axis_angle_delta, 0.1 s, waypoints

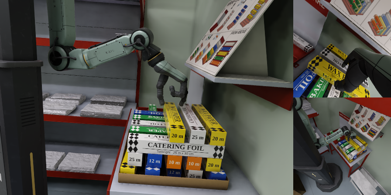R 293 -401 1003, 3 -2 -100, 61 -79 3, 34, tips 19 19 149, 19 93 150, 8 52 90, -13 49 80. Base. Camera -382 -790 1210, 77 59 -25, 62 -78 7

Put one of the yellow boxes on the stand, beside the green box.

position: -2.5 -2.0 -0.5; rotation: 0.53 0.85 -0.05 1.3; thumb: 0.0 0.0 0.0; index: 0.0 0.1 0.0; middle: 0.0 0.0 0.0; ring: 0.0 0.0 -0.1
base: 0.0 0.0 0.0
